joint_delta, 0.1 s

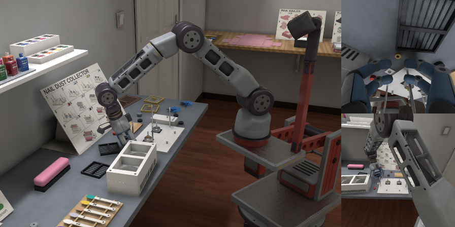R joints 20 42 85 -3 71 84, 835 -201 806, -32 7 -95, -22 -98 0, 23, tips 18 -20 130, 18 19 130, -18 19 130, -18 -19 130. Torso joints 276. Base. Camera 1489 954 1530, -55 -73 -40, -80 60 0

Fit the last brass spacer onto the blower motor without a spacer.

R500504502500494500501t500500500i500501500m500499500r500501500
